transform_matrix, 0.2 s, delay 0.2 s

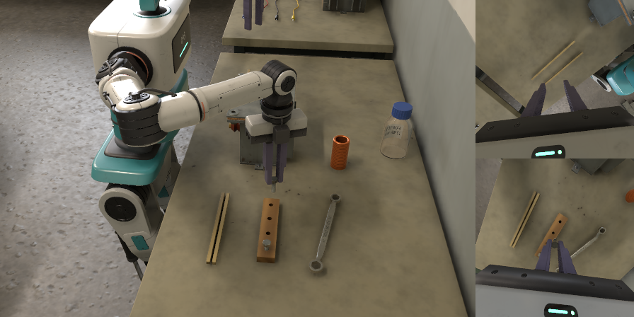R 429 -328 1036, 0 -1 -100, 92 40 0, 16. L 300 375 1134, 0 -1 -100, -52 -85 1, 47. Base. Camera 476 -1282 1784, -11 80 -59, 99 14 0
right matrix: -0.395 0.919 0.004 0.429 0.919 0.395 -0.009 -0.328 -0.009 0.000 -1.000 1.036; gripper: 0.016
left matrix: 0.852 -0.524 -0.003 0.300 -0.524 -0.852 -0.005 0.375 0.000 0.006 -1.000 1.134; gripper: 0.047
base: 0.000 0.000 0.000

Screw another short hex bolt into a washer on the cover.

right matrix: -0.868 0.496 -0.003 0.435 0.496 0.868 -0.003 -0.257 0.001 -0.004 -1.000 1.081; gripper: 0.000
left matrix: 0.851 -0.524 -0.003 0.300 -0.524 -0.851 -0.006 0.375 0.000 0.006 -1.000 1.133
